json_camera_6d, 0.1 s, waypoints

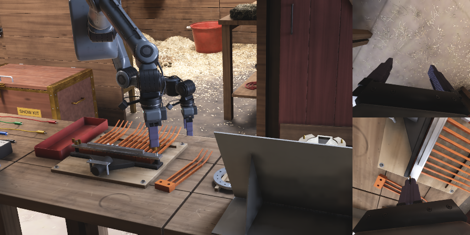R -71 81 1537, 6 93 35, -14 -34 93, 3. L 58 59 2291, 6 93 35, -11 -34 93, 94. Base. Camera 1561, -6 -93 -35
{"right": {"position": [-0.071, 0.081, 1.537], "rotation": [-0.988, 0.104, -0.114, -0.143, -0.341, 0.929], "gripper": 0.003}, "left": {"position": [0.058, 0.059, 2.291], "rotation": [-0.992, 0.093, -0.083, -0.110, -0.344, 0.933], "gripper": 0.094}, "base": [0.000, 0.000, 0.000]}

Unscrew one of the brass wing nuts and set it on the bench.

{"right": {"position": [-0.113, 0.099, 1.501], "rotation": [-0.998, 0.062, 0.000, -0.022, -0.351, 0.936], "gripper": 0.000}, "left": {"position": [0.057, 0.059, 2.291], "rotation": [-0.992, 0.092, -0.083, -0.110, -0.343, 0.933], "gripper": 0.094}, "base": [0.000, 0.000, 0.000]}
